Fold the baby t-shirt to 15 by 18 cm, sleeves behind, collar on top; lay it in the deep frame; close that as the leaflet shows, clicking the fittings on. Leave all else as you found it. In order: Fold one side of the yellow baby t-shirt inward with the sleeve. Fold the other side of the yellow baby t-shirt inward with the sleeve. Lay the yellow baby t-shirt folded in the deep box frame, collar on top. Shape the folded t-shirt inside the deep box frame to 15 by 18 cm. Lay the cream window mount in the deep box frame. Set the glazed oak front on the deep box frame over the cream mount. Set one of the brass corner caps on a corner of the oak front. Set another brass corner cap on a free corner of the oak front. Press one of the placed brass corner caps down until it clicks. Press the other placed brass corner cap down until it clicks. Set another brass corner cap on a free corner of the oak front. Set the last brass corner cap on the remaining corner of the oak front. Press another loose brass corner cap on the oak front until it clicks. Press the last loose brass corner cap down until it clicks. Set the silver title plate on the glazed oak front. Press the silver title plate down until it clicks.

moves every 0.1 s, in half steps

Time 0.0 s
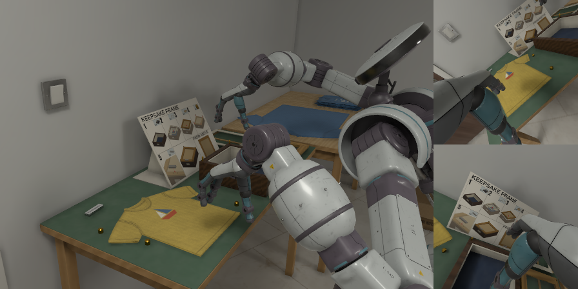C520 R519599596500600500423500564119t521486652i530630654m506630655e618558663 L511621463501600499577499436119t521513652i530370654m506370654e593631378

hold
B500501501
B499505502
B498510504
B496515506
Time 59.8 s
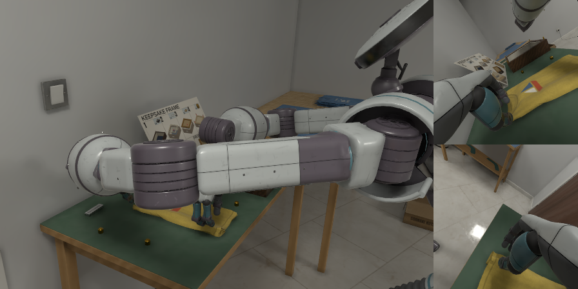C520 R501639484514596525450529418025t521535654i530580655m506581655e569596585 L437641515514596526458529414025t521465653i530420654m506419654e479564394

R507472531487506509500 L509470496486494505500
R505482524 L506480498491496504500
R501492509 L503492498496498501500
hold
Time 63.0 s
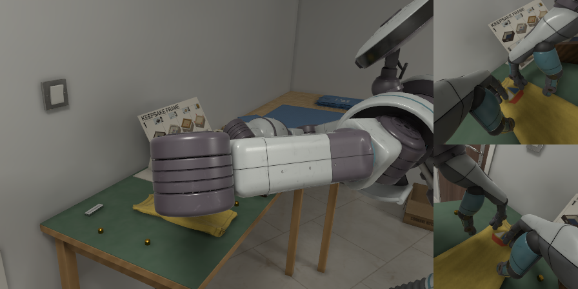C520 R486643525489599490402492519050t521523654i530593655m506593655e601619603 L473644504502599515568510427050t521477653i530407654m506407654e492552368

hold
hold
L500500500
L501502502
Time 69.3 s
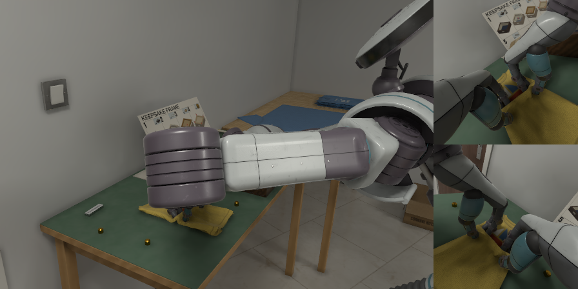C520 R486652526492599489402494519011t522538654i530566655m506572654e603622602 L476653506505599513569506427016t522464653i529427654m506430655e488553373

Rt499506500m500495500 Lt500495500i500505500m500506500
Rt500507500m500495500 L497508500t499494500i500505500m500506500
Rt500503499m500495500 Lt499494500i500505500m500506500
R498510501t501518494i499488495m500495497 Lt499494500i500505500m500500499
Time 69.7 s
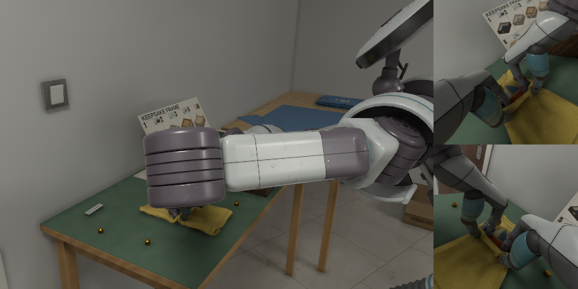C520 R486651526492599489402494519005t522541655i530564655m506569655e603622602 L476653506505599513568506427006t522460654i530432655m506435655e488553373

Rt503535486i498477489m501489494 Lt500493500i500506500
Rt506548477i497468484m501485492 Lt500497499i500506499
Lt501482495i500511496m500508498
Lt503466486i499521490m501515495
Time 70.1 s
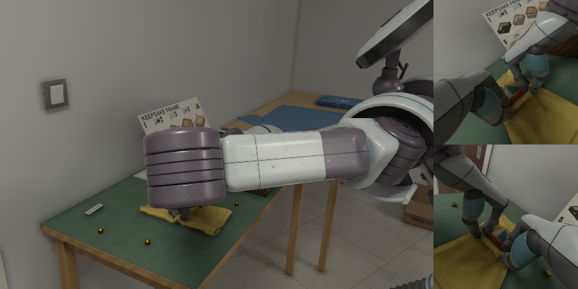C520 R486652526492599489402494519001t522542654i530562655m506566653e603622602 L476653506505599513569506427003t522459654i530436655m506434654e488553373

Lt506453477i498529484m501519492
Rt506547477 Lm501517491
Li498530484
Lt505454477
R501510502 Lm500517491
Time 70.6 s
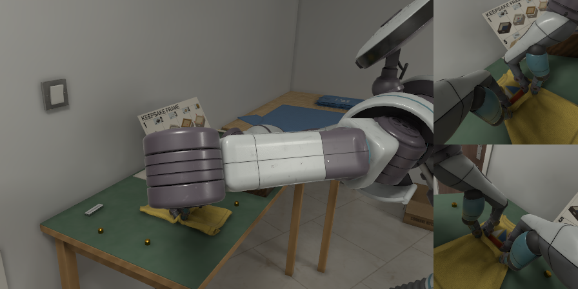C520 R486652526492599489402494519001t522542654i530562655m505565653e603622602 L476653506505599513569506427000t523457654i530436655m508437655e488553373

Lt505454477
Li498531484
Lt505453477
hold
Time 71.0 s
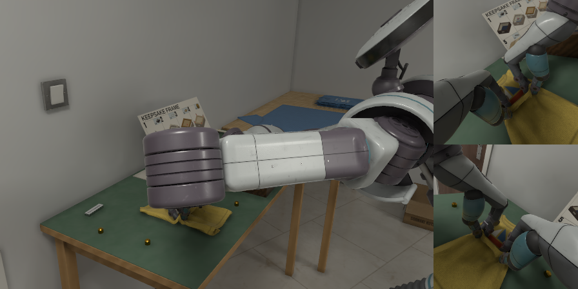C520 R486652526492599489402494519001t522543654i530562655m505565653e603622602 L476653506505599514568507427000t522457654i530436655m504439654e488553373

Li498532484
hold
Lt506452477
Li498532483
hold
Lt505451476
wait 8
L497510500
hold
hold
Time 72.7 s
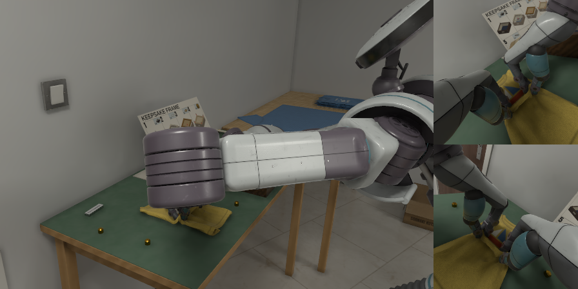C520 R486652526492599489402494519001t522543654i530562655m505565653e603622602 L476653506505599514568506427000t522457654i530436655m504439654e488553374

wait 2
R498496501 L498496497
R500482503 L498482497
R500470500 L499470498
R500466500 L500464500i498533483
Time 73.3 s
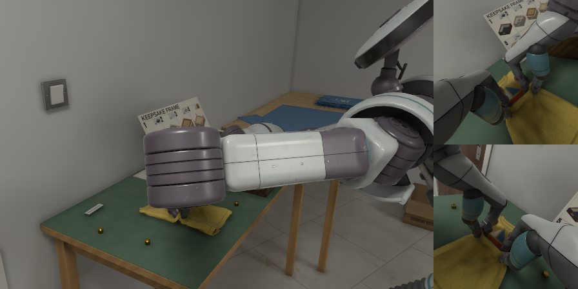C520 R486649527492599489402495519000t522543654i530562655m505565653e602621602 L475650506505599513569506428000t522457654i530436655m504440654e489552372

R502464499 L500464500
R501466502 L500466500
R500466500e489478505 L499466498
R500466500 L499466498
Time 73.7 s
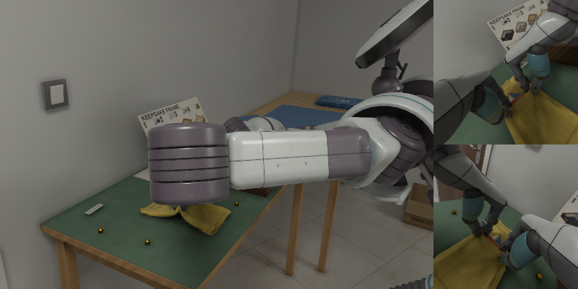C520 R486642527492599489402494519000t522543654i530562655m505565653e600618603 L475642506505599513569506428000t522457654i530436655m504440654e491550370

R500464500 L499466498
R500466500 L500466500
R500466500 L500466500
R500466500 L500466500
